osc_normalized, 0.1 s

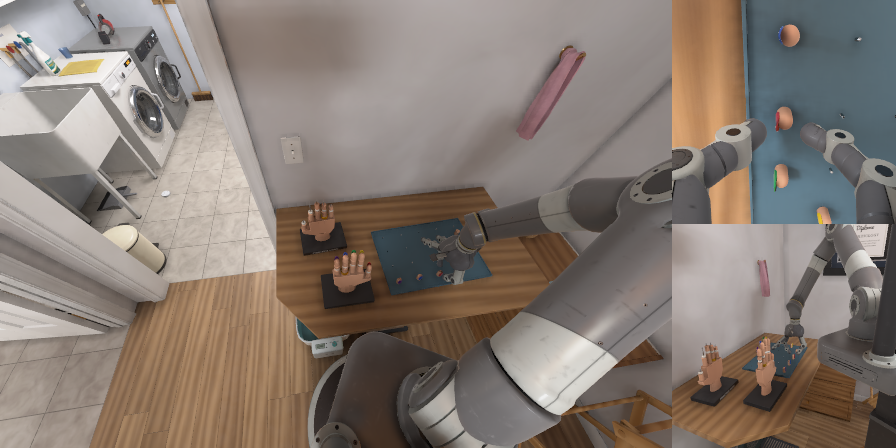R 511 -51 62, 3 2 -100, 86 51 4, 29, tips 0 -28 176, 30 123 158, 0 25 178, -30 123 159. Base. Head 20 54. Camera 8 182 879, 55 20 -81, 34 -94 0

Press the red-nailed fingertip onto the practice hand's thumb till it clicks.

[-0.001, -0.001, -0.047, 0.000, 0.000, 0.000, 0.76, 0.000, 0.013, -0.012, 0.000, -0.013, 0.002, 0.000, -0.043, -0.019, 0.000, -0.011, 0.011, 0.000, 0.000, 0.000, 0.000, 0.000]
